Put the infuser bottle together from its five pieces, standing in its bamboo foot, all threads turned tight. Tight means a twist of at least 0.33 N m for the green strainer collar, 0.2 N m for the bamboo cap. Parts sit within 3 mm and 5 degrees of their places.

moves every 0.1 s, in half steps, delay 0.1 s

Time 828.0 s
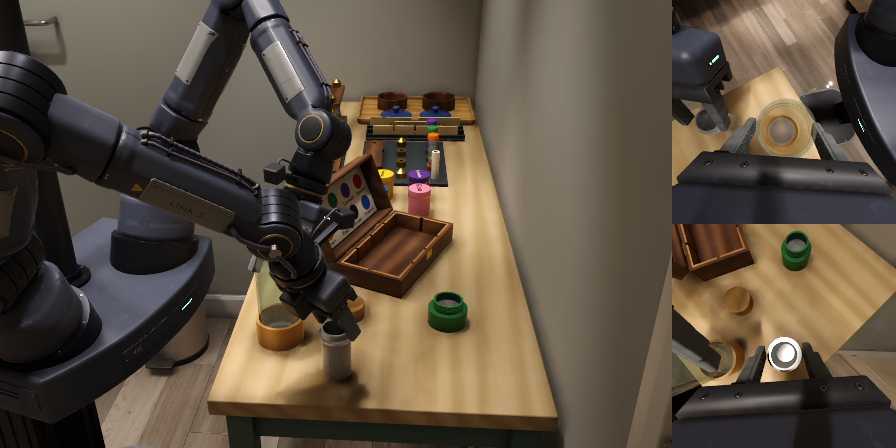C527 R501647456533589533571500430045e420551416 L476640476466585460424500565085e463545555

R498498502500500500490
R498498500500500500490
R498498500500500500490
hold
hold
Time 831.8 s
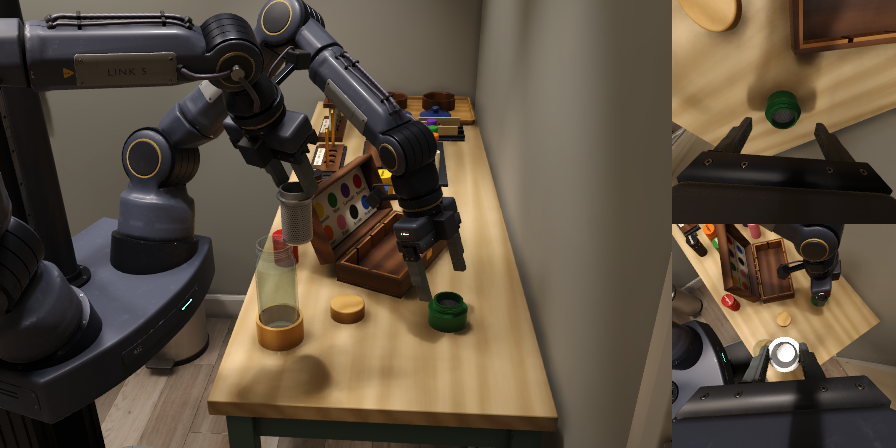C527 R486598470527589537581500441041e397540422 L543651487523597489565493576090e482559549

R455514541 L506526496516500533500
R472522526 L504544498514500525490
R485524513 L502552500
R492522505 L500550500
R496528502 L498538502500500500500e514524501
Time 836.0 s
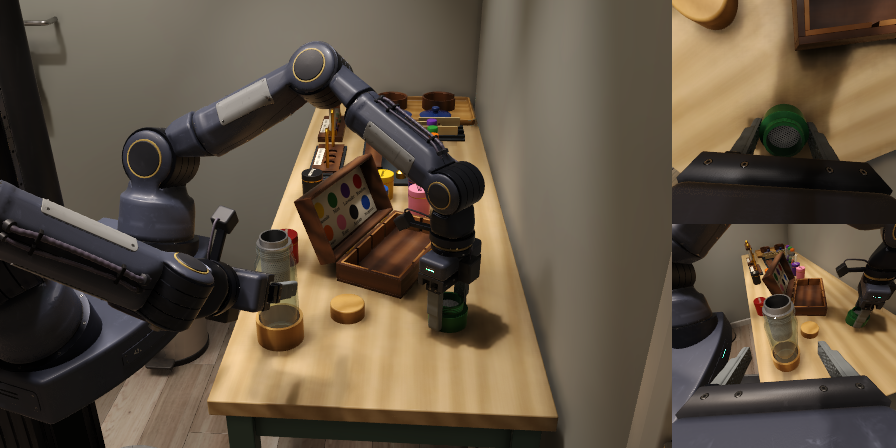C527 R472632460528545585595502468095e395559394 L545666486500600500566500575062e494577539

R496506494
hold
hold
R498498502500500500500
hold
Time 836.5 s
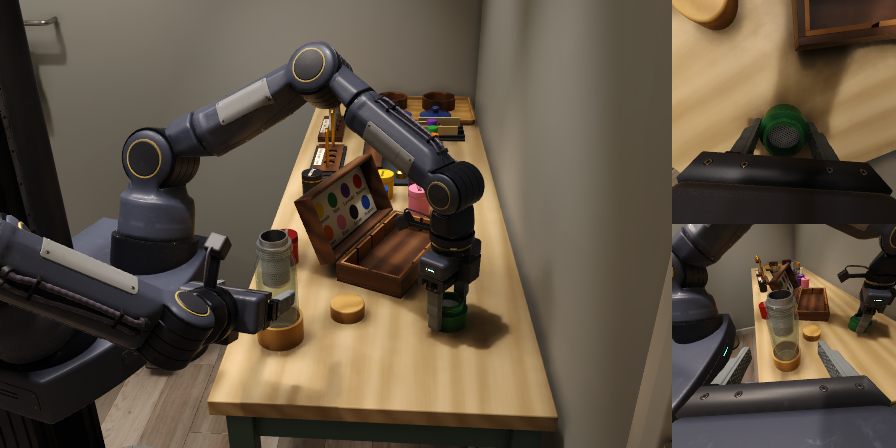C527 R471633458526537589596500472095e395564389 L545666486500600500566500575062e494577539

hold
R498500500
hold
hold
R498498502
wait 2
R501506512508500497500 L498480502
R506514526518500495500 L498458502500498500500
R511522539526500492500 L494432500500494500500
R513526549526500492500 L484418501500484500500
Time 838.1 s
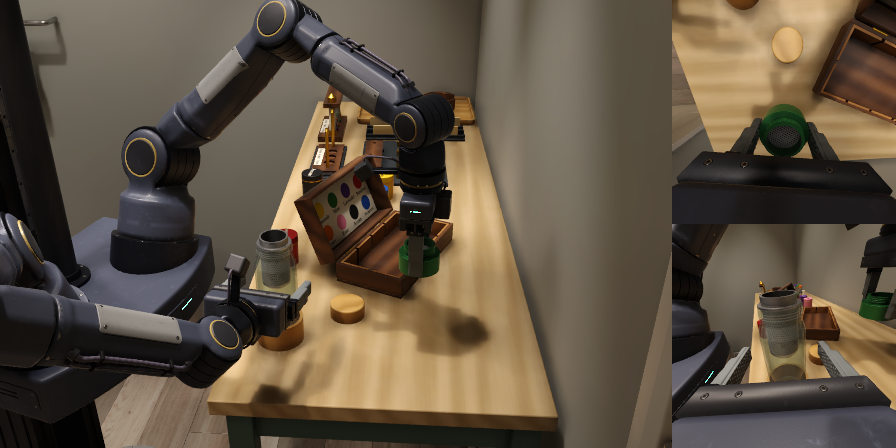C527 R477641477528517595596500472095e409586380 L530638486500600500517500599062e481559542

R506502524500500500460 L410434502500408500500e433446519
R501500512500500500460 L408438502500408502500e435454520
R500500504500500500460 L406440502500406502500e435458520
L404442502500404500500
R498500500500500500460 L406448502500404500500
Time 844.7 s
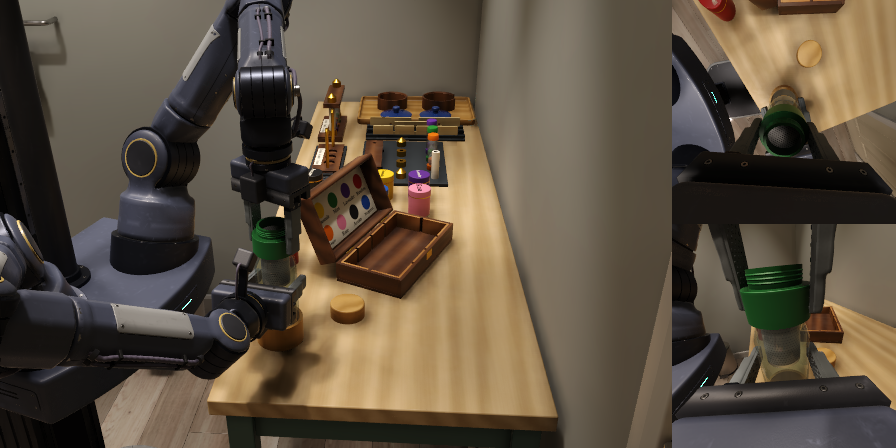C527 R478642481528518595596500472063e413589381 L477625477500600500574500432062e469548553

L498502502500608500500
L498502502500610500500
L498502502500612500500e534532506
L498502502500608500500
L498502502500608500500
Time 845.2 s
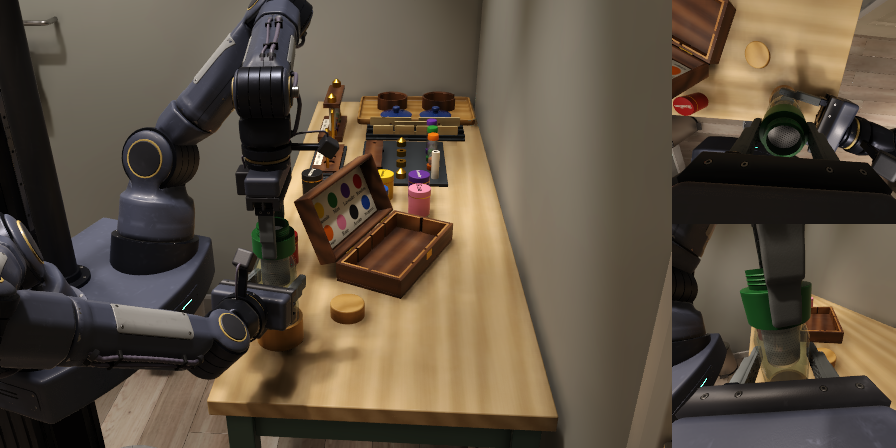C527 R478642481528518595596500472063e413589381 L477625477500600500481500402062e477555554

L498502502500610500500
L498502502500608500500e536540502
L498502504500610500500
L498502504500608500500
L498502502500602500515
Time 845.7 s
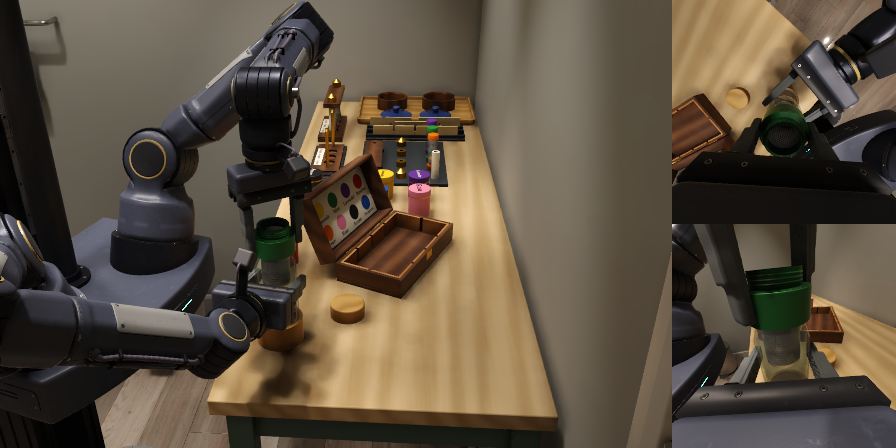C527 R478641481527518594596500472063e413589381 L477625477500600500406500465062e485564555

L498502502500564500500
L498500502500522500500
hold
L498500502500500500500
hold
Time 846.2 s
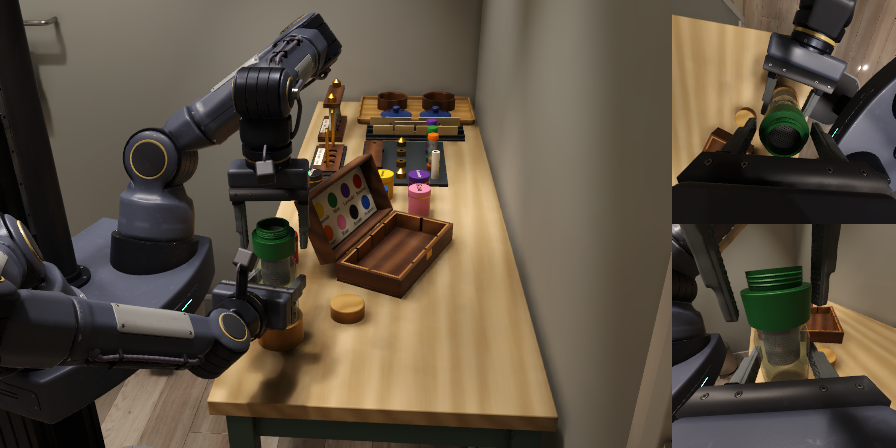C527 R478642481527518595596500472063e413589381 L477625477500600500400500503077e489569554

L498500502500492500500
L498500502500456500500e494490500
L498498502500416500500
L498498502500400500500
L498498502500394500500
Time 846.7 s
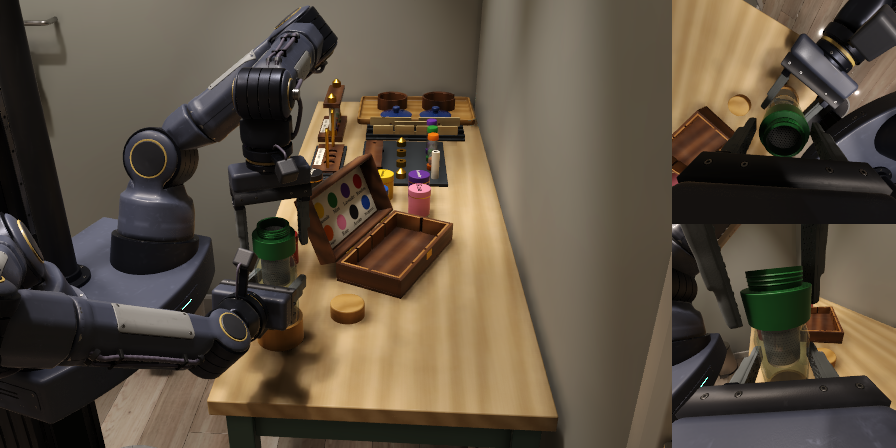C527 R478642481527518595596500472063e413589381 L477625477500600500407500462077e487566555

L498498500500394500500
L498498500500394500500e474472498
L498498502500396500500
L498500502500396500500
L498498502500396498500
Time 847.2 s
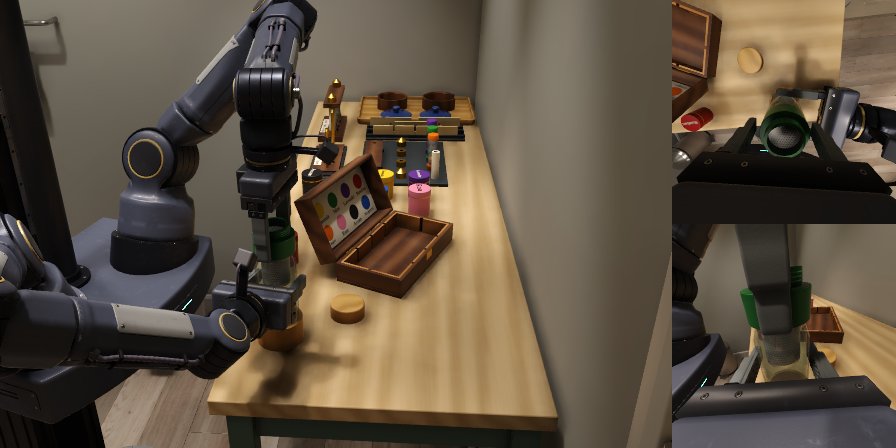C527 R478641481527518595596500472063e413589381 L477625477500600500482500402077e478557555

L498498502500394498500
L498498502500396500500e478480495
L498498502500396500500
L500500500500396500500
L498498500498394500500
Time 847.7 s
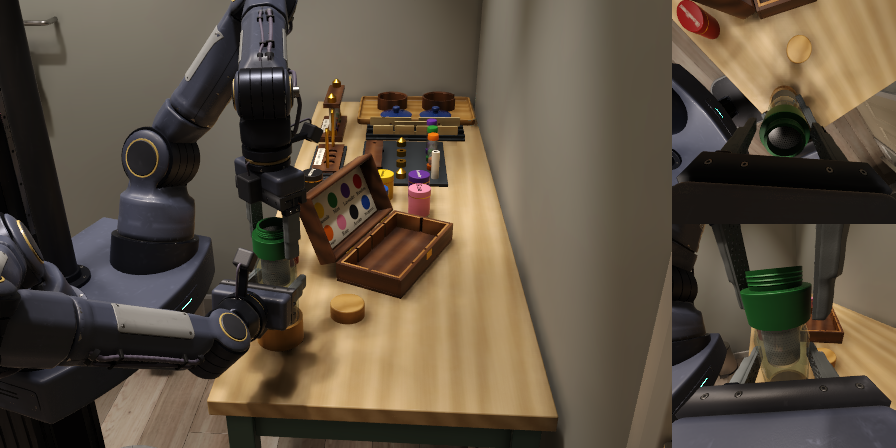C527 R478642481527518595596500472063e413589381 L477625477500600500573500431077e471550553

L498498502500396500500
L498498502500398500500
L498500502500394500500e483490493
L498500502500394500500
L498500502500394500500
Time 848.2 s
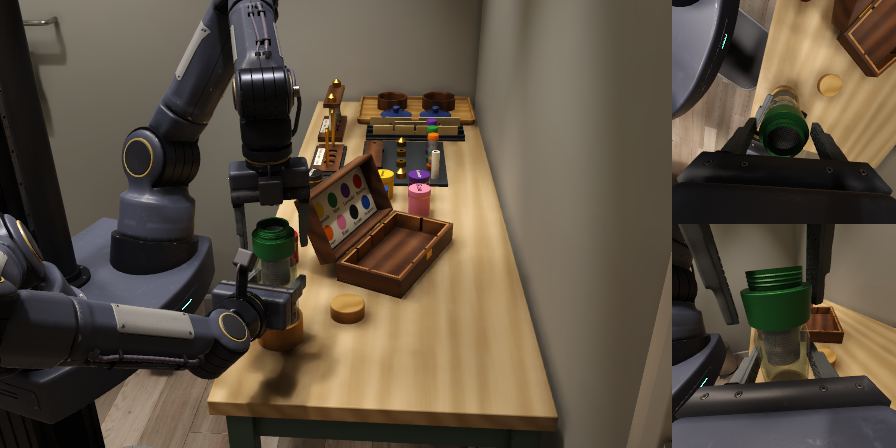C527 R478642481527518595596500472063e413589381 L477625477500600500597500523077e464545551

L498498502500396500500
L498498502500394500500
L498498500500396498500
L498498500500396500500
L498498502500396500500
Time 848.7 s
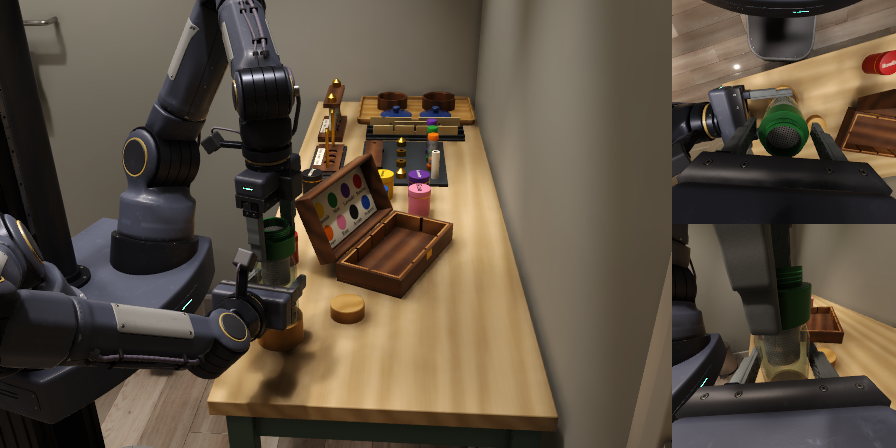C527 R478642481527518595596500472063e413589381 L476625477500600500533500594077e458542549

L498498502500396500500e490494495
L498500502500396500500
L500500502500394500500
L498498502500394498500
L498498502500396498500
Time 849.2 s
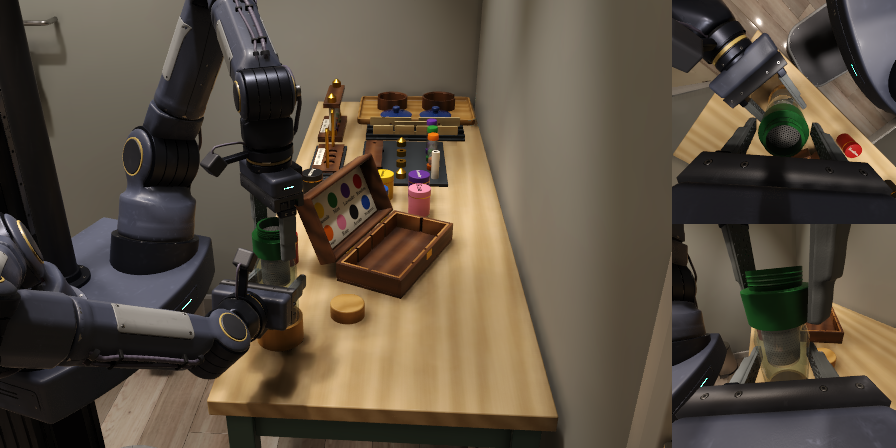C527 R478642481527518595596500472063e413589381 L477625477499600500440499580077e454540547

L498500502500396500500
L498500500498394500500
L498498500498402498500
L498498502500440500500
L498498502500478500500
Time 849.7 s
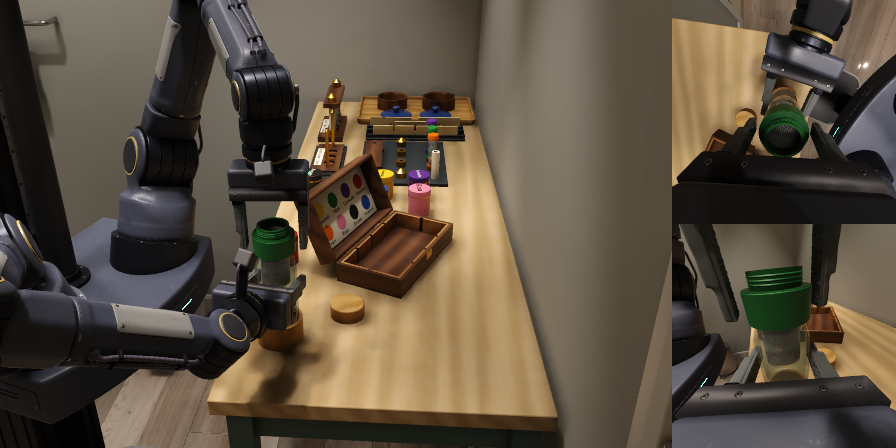C527 R478642481527518595596500472063e413589381 L476625477500600500400500499077e449538545

hold
L498500502500502500494
hold
hold
hold
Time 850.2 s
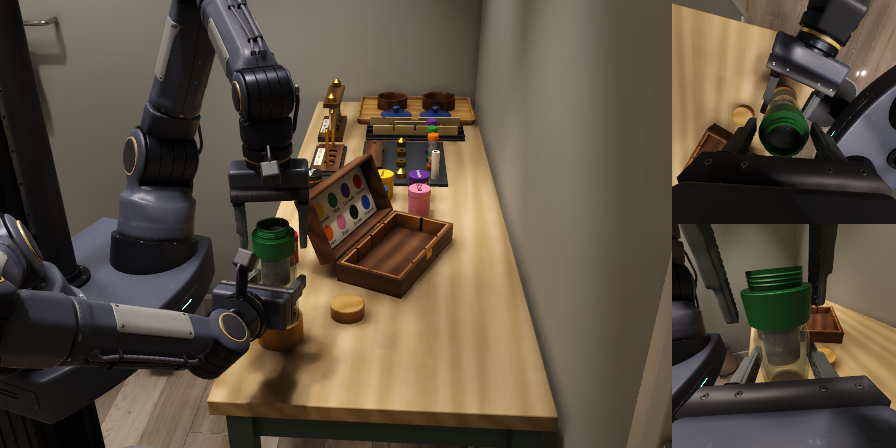C527 R478642481527518595596500472063e413589381 L476625477500600500400500496071e449538545

L498498502500500500494
hold
L498498502500500500494
hold
L498500502500500500494
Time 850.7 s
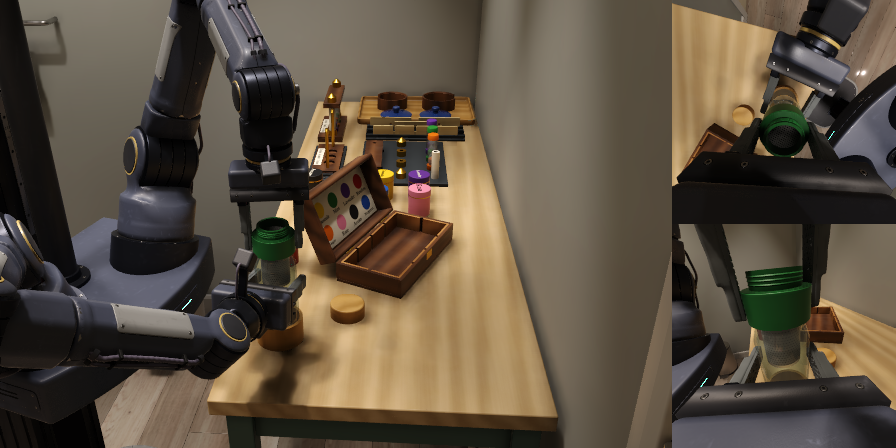C527 R478641481527518595596500472063e413589381 L476625477500600500400500496063e449538545

hold
L498498502500500500494
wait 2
L498500502500544500500
L498500502500590500500
L498500502500606500500e523508510
L498500502500608500500
L498500502500610500500
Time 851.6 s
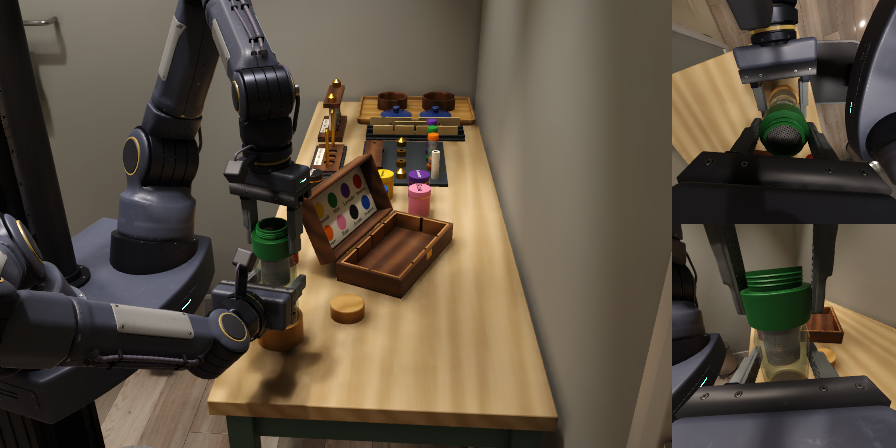C527 R478641481528518595596500472063e413589381 L477625477500600500417500556063e452539546

L498500502500608500500
L498500502500608500500
L498500502500606500500
L498500502500608500500
L498500502500608500500
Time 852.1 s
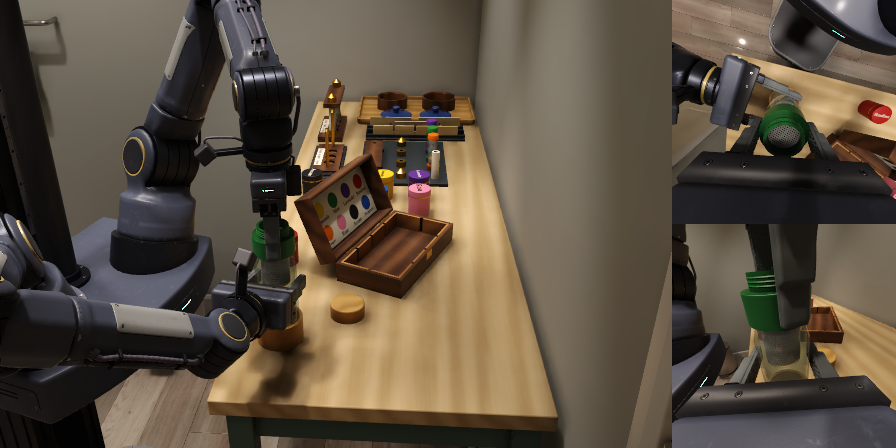C527 R478641481528518594596500472063e413589381 L477626477500600500505500600063e456540548

L498500502500608500500e525514508
L498500502500610500500
L498500504500610500500
L498500504500610500500
L498500502502606500500
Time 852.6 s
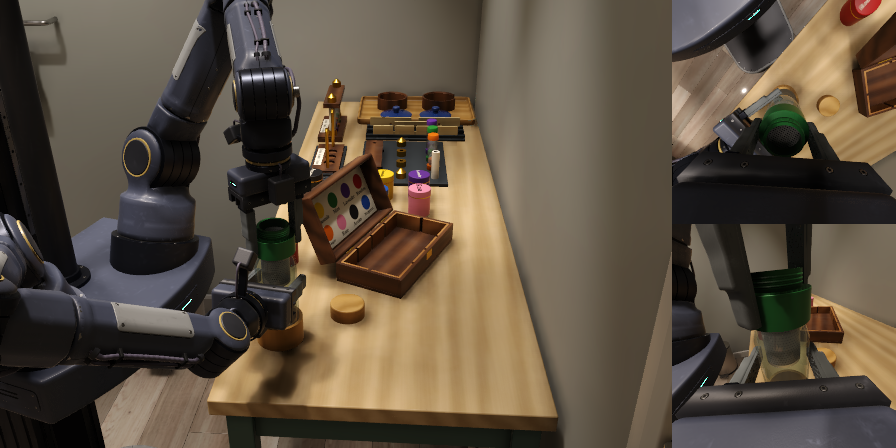C527 R478641481527518594596500472063e413589381 L477626477500600500588500548063e462543550

L498500502502610500500
L498500502502608500500e529518508
L498500504500608500500
L498500504500608500500
L498500502502610500500
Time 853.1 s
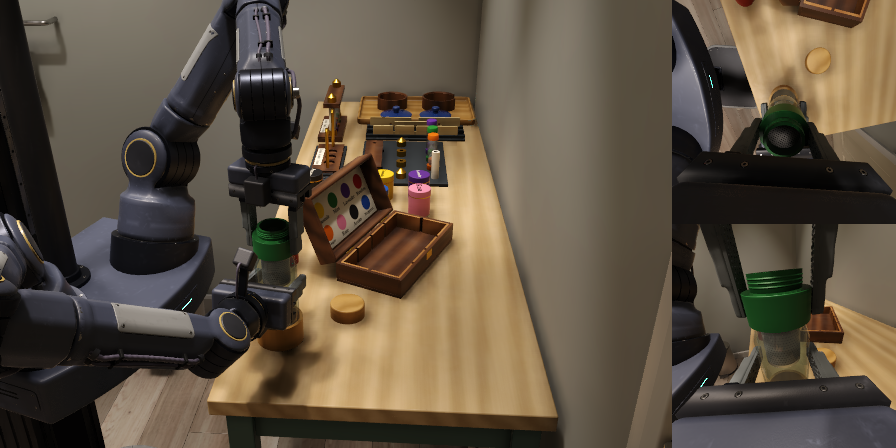C527 R478641481528518594596500472063e413589381 L477626477500600500586500449063e468547552

L498500502502606500500
L500500502500608500500e532528506
L498500504500610500500
L498500504500608500500
L498500502502610500500
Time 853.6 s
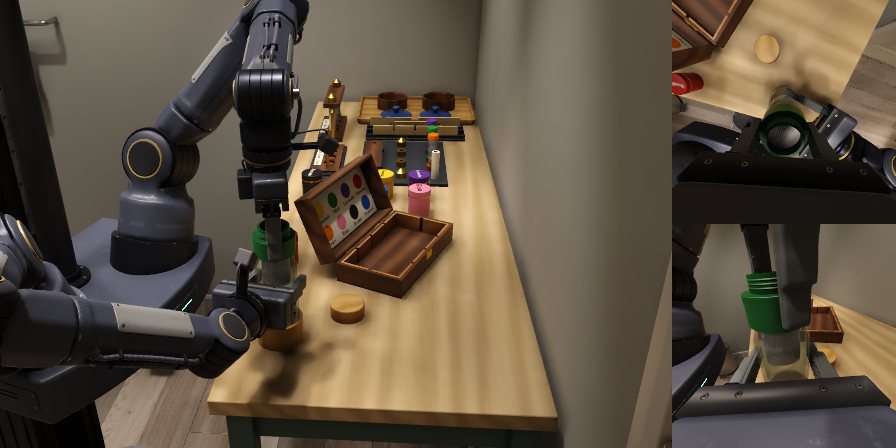C527 R478641481528518594596500472063e413589381 L477626477500600499502499400063e475553554

L498500502502610500500e536536500
L500500502500610500500
L500500502500606500500
L498500502500590500500
L498500502500570498500
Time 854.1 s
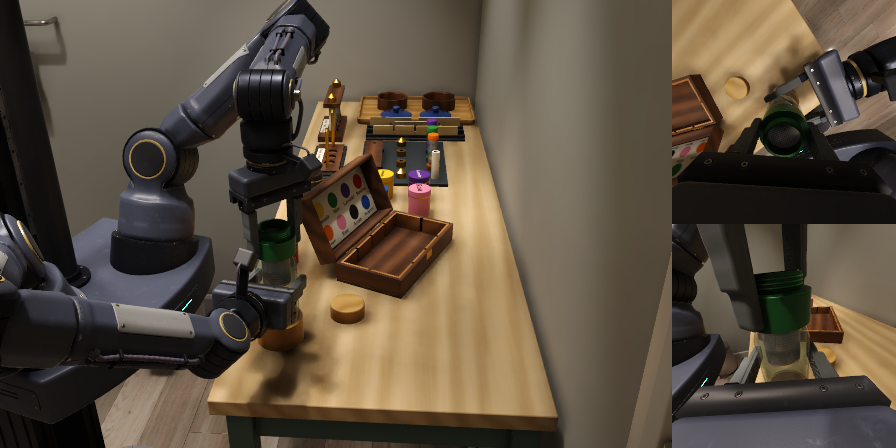C527 R478641481528518595596500472063e413589381 L477626477500600500417499444063e483562555

L498500502500552498500e518522497
L498500502500536500500
L498500502500526500500
L498500502500520500500
hold
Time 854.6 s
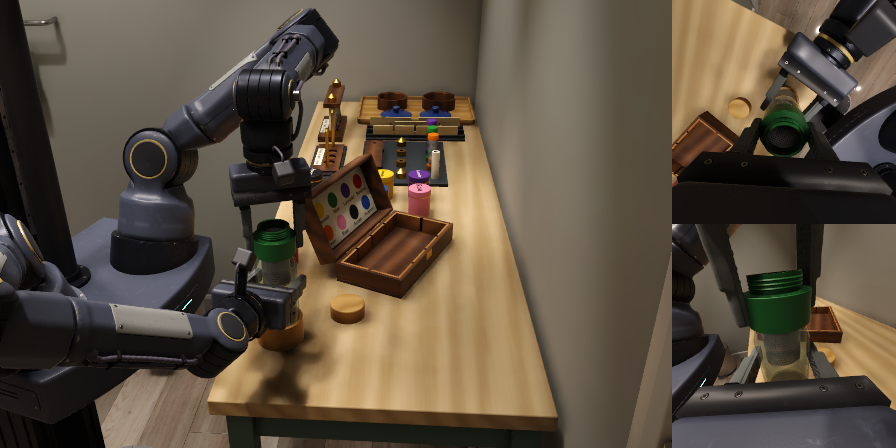C527 R478641481529518594596500470063e413589380 L477626477500600499402499478063e487567555

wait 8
L498500502500506500521
hold
hold
hold
L498498500
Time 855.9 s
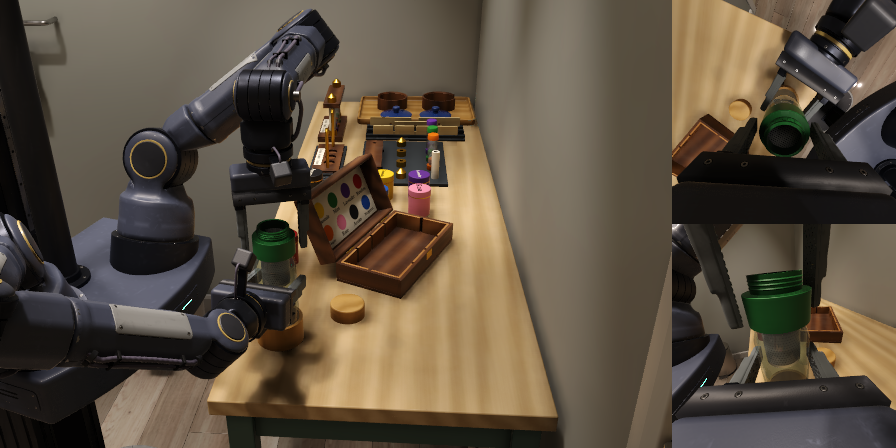C527 R478641481528518594596500472063e413589380 L477626477499600500402499482082e488567555

hold
hold
hold
L498482502
L498460502500498500500
L500438504500488500500
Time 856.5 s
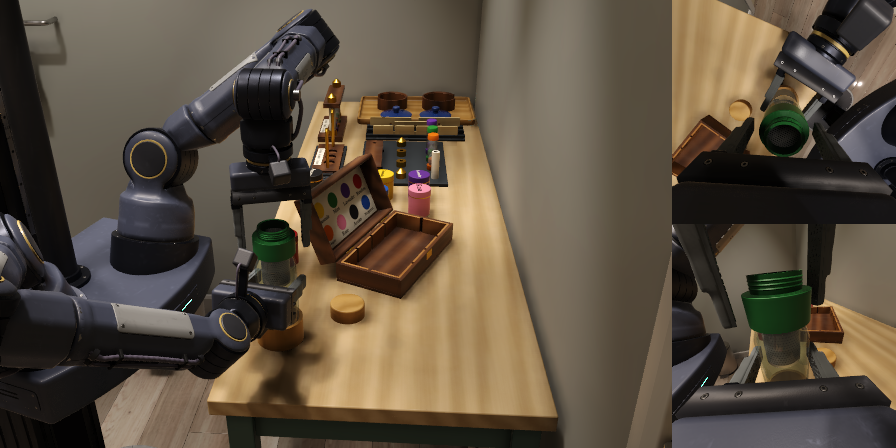C527 R478641481527518595596500472063e413589381 L477625477499600500402499483084e487567555

L505430508500470504500
L511444515499440510500
L520468523495414514500
L534486532493404515500e472482554
L545494539489400513500e464482565
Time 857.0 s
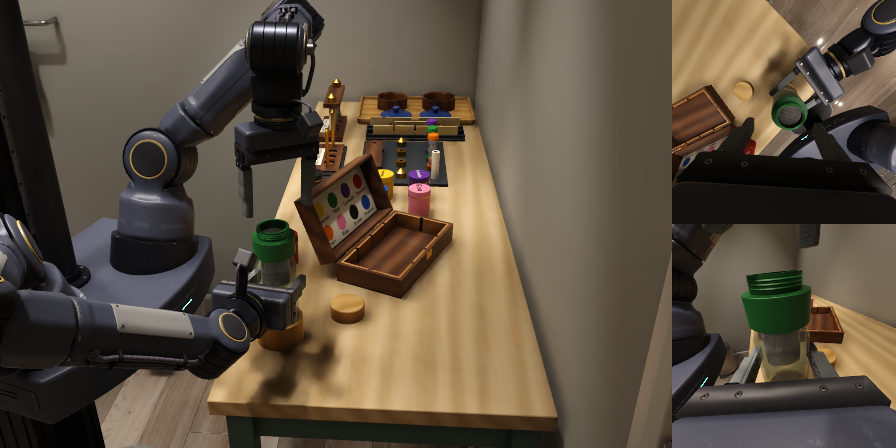C527 R478642481527518595596500472063e413589381 L479611480493600497418493444084e480559560

L547510541487402511500
L545528539486402507500
L540550531484402503500
L534570524482400501500
L527584518484402499500
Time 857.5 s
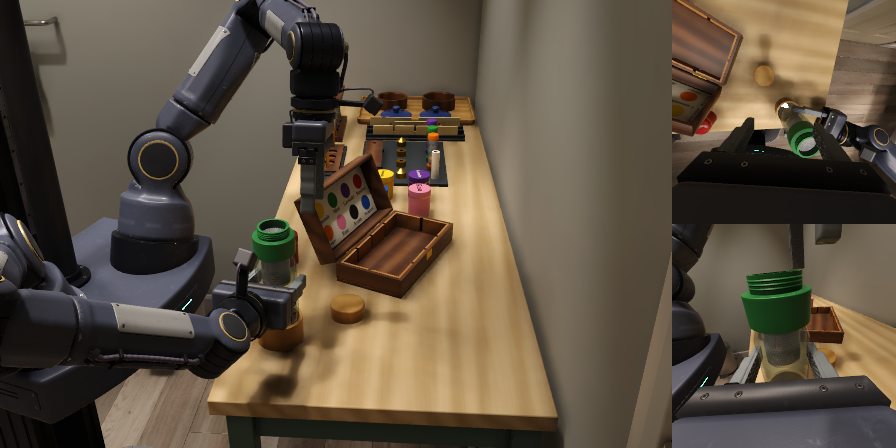C527 R478641481527518595596500472063e413589381 L492616489497597477498477403084e467553576

L525592514484404495500
L519586511484414495500
L515578511486424495500
L511572509488432495500e516496465
L509566507490438497500
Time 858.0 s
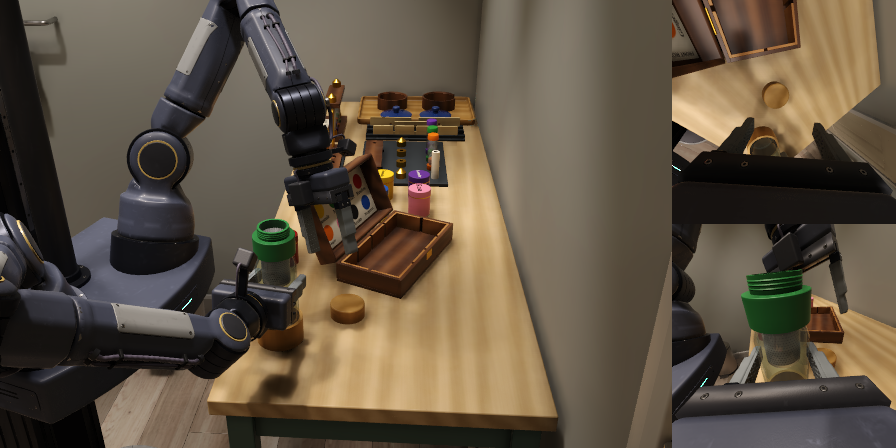C527 R478641481527518595596500472063e413589381 L499640494523593471569464438084e460547574

L506554506490450499500
L504538504492462499500
L502522504496478498500
L500510502500490498500
L498500502
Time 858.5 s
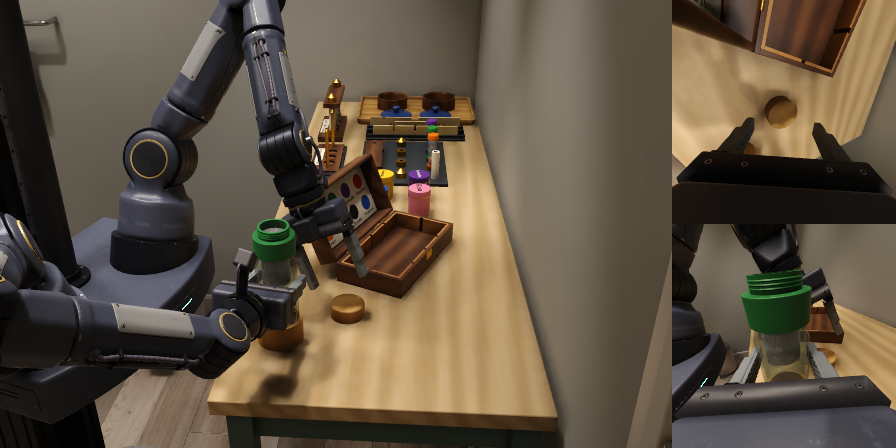C527 R478641481527518595596500472063e413589381 L501653495535590476587459473084e465548566

hold
hold
hold
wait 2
L502502500505500508500
L506504498511500517500
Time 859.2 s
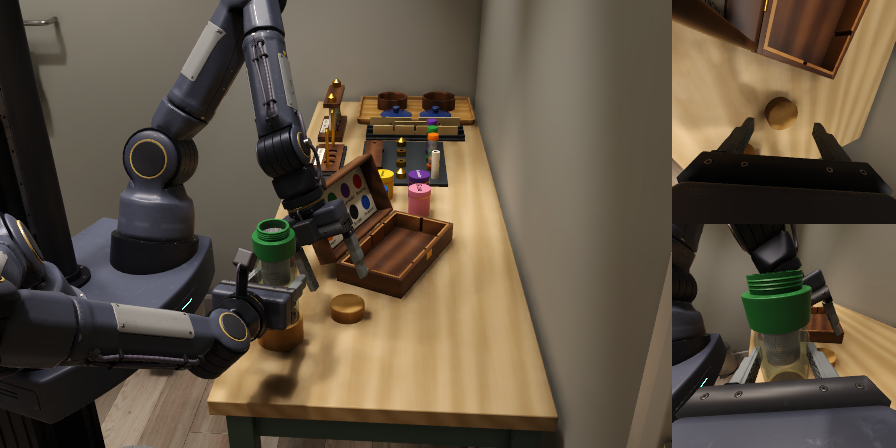C527 R478641481527518595596500472063e413589381 L501653495536590477587459474084e465548565

L508508493518500527500
L507510491522500533500
L510514493525500536500
L508520493522500535490
L504534496514500523500
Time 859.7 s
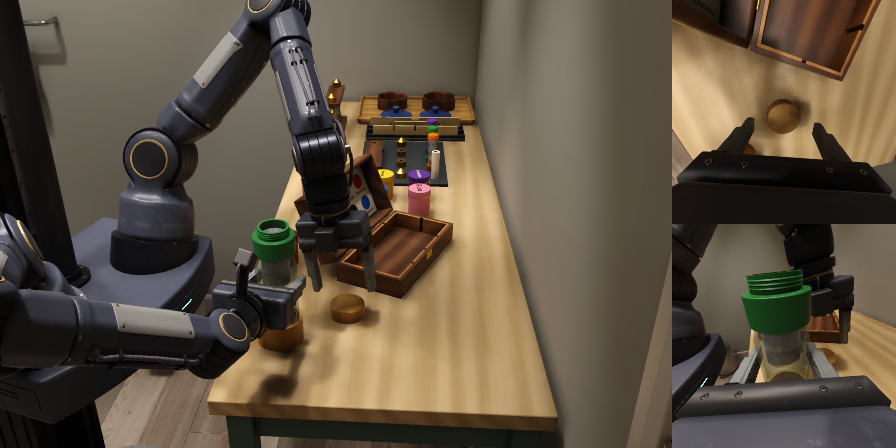C527 R478641481527518595596500472063e413589381 L503656493511599493594487469084e477556561

L500544498507500510500
L498538502
L498526500
L498512502
hold
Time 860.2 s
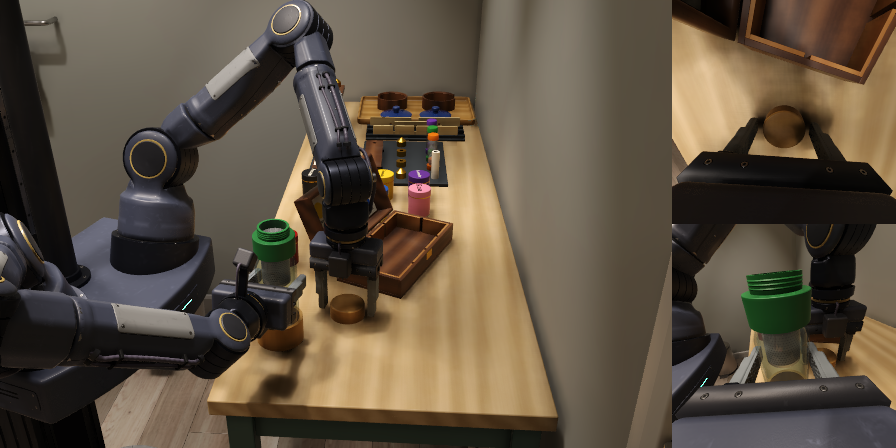C527 R478641481527518595596500472063e413589381 L504666492500600500595500469074e485564555

hold
L500498500
L500498500500500500460
L498500500500500500460
L498500500500500500460
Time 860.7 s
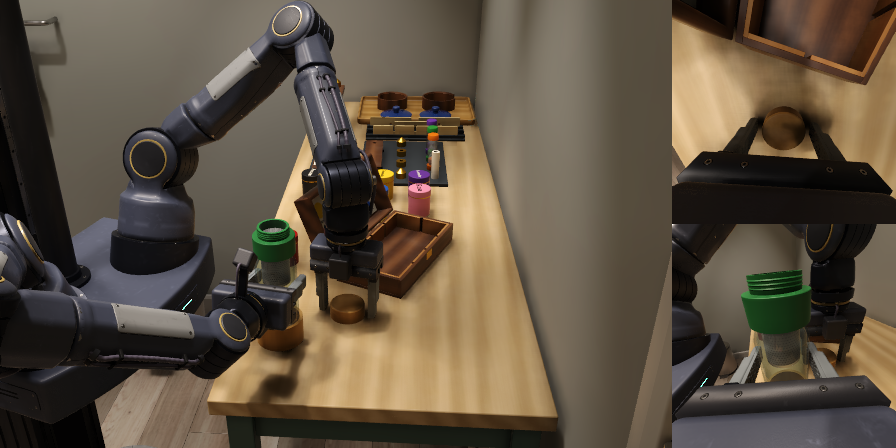C527 R478641481527518595596500472063e413589381 L504666492500600500595500469074e485564555

hold
hold
L498498502498500500460
L498498502498500500490
L498498500500500500490
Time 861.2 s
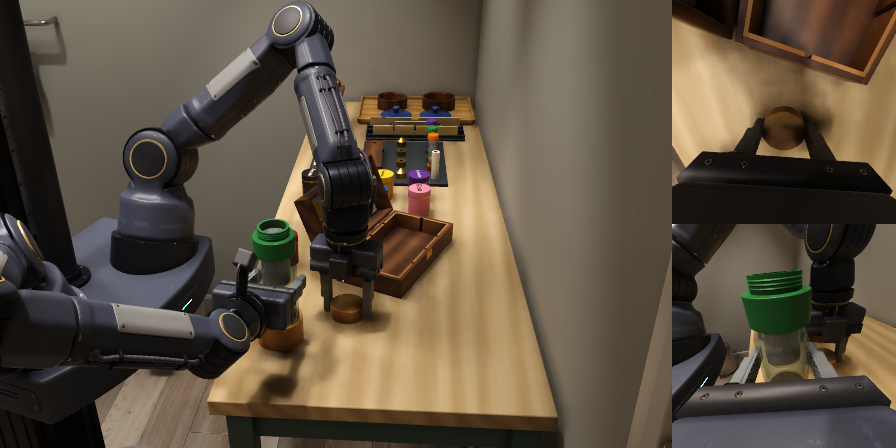C527 R478641481527518595596500472063e413589381 L504666493500600500595500469057e485564556

L498498500500500500490
hold
hold
hold
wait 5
L500482500
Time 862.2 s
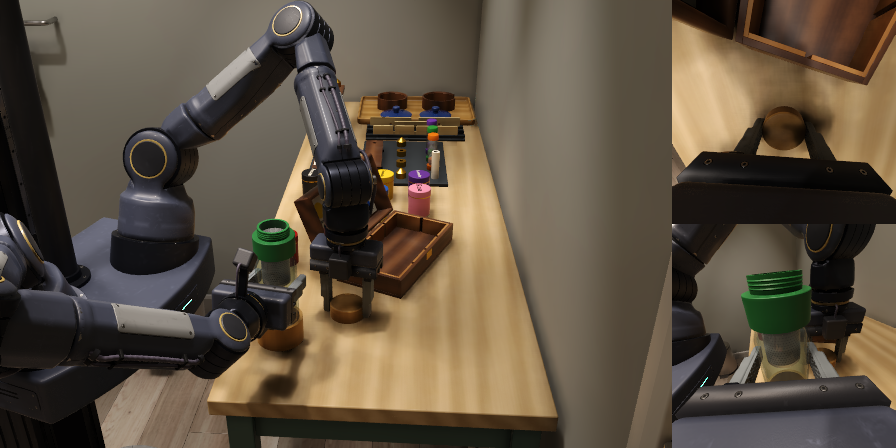C527 R478641481527518595596500472063e413589381 L504666492500600500595500469057e485564556

L498462502500498500500e489490511
L493440511500490500500e475476522
L488428523500480500500
L477420540500464500500
L470422554500448500500
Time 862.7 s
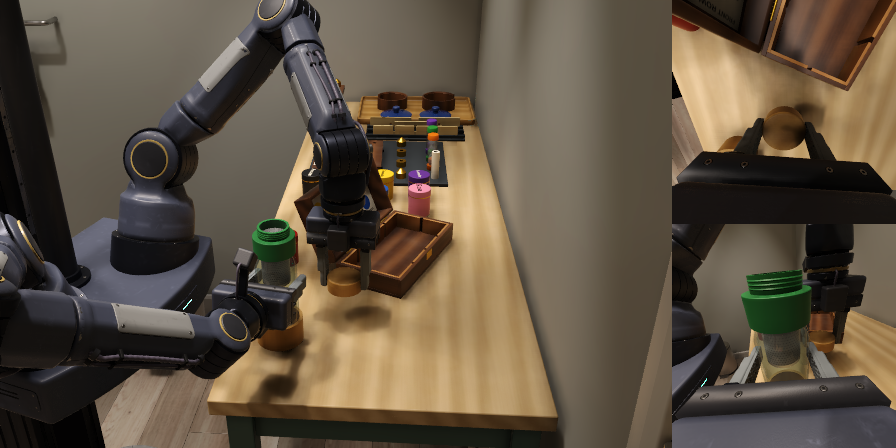C527 R478641481527518595596500472063e413589381 L502652496500600499598500479057e479558560

L466420560500438500500
L464422559502434502500
L464420555502428502500
L463416553500420502500
L463416545500412500500
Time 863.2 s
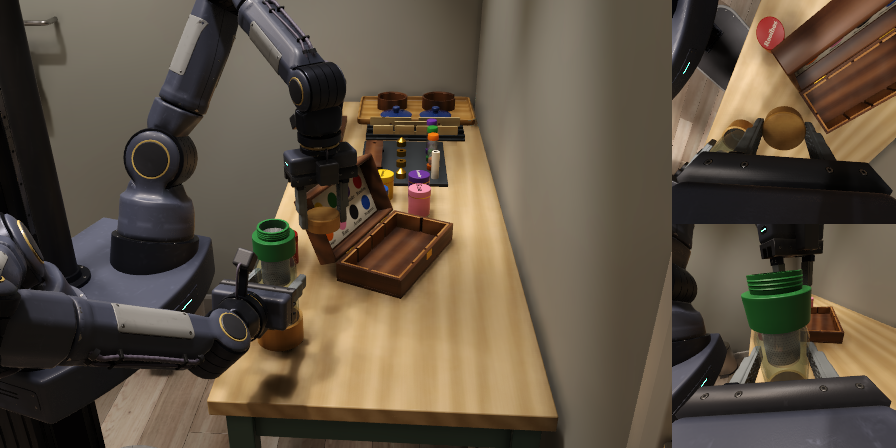C527 R478641481527518595596500472063e413589381 L493631511500600500591500541057e455543570

L462418535500408500500
L465422520500402502500
L470430506500400502500
L475440488500402500500
L480452473500402500500
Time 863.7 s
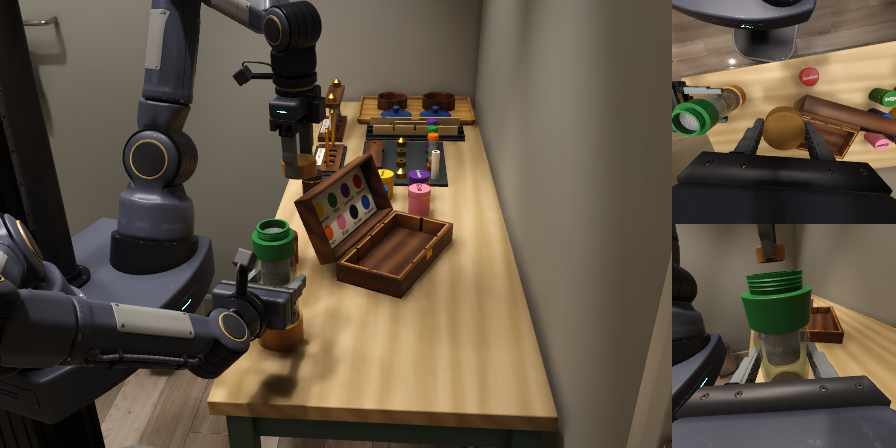C527 R478641481527518595596500472063e413589381 L484610516500600500524500597057e433538574

L483464455500402500500
L488472439500402500500
L493482422500402500500
L496492414498408500500
L499500420498424500500e569512457
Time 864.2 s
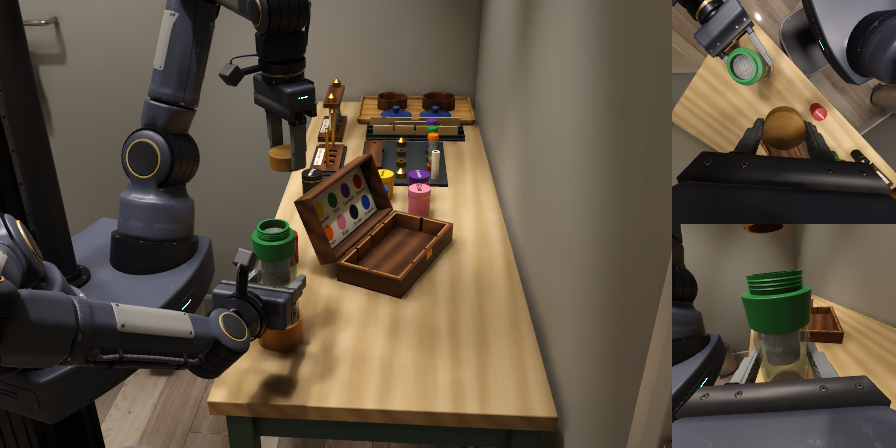C527 R478641481527518595596500472063e413589381 L481602500500600501438499579057e442538570

L500504434498442498500
L501504456500462498500
L500502470500476500500
L499500486498488500500
hold
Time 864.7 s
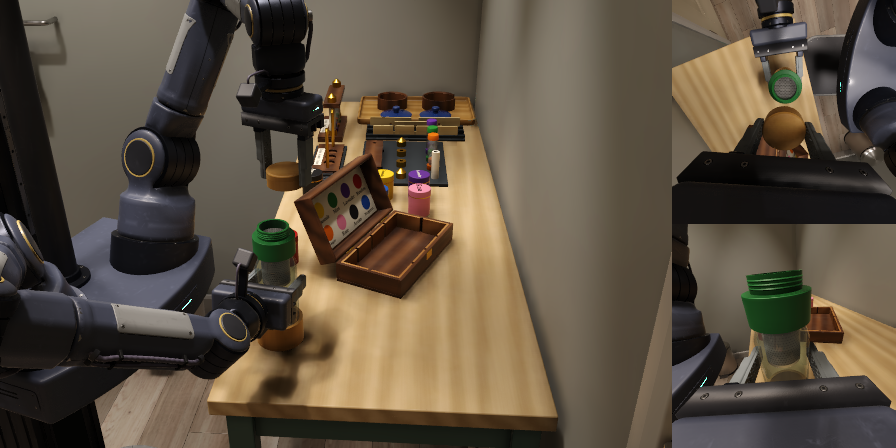C527 R478642481527517595596500472063e413589381 L482603486500600501412499547057e454541560

L498498502
hold
hold
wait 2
L496504496498492500500
L491508493496482500500
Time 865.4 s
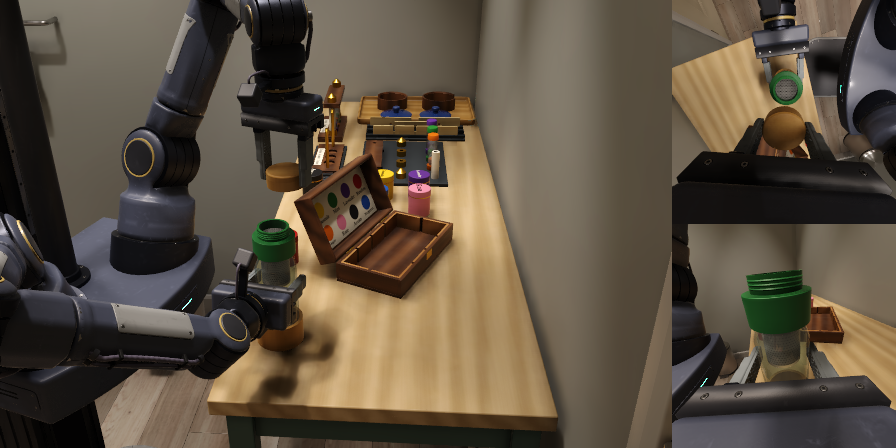C527 R478641481527518595596500472063e413589381 L482603486500600500412500547057e455541560

L489514487494474502500
L487516485492470503500
L485516483490468503500
L485516483490466501500
L487516483490468501500
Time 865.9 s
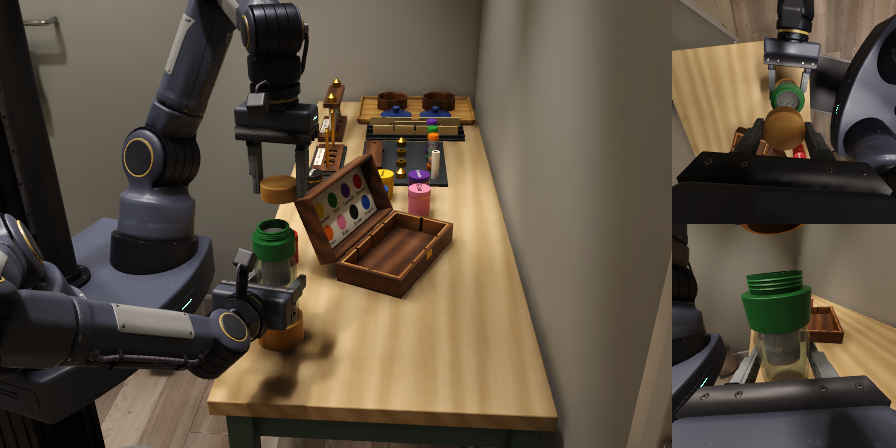C527 R478641481527518595596500472063e413589381 L479607482499600494403500524057e454540559

L489518483490470503500
L491522489492476503500
L493526492496484500500
L496524496498492500500
L496518500
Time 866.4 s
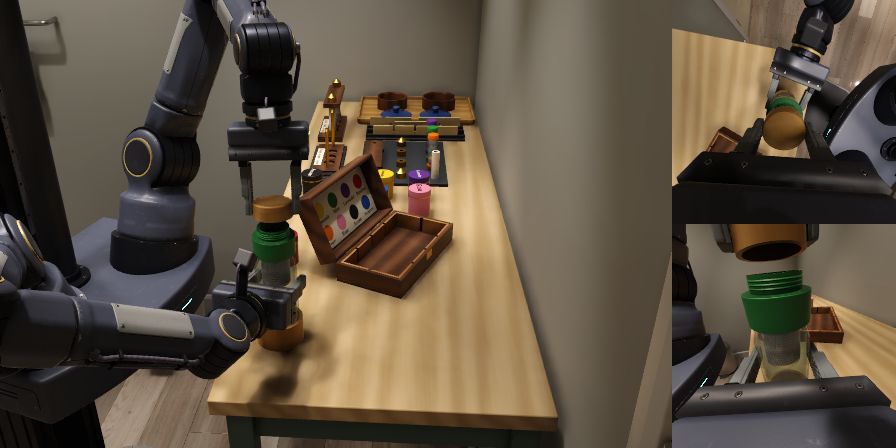C527 R478641481527518595596500472063e413589381 L477613478500599487400500500057e453540559

L498510498
L500504496
L500502494
L498500494504500500500
L498500496510500499500
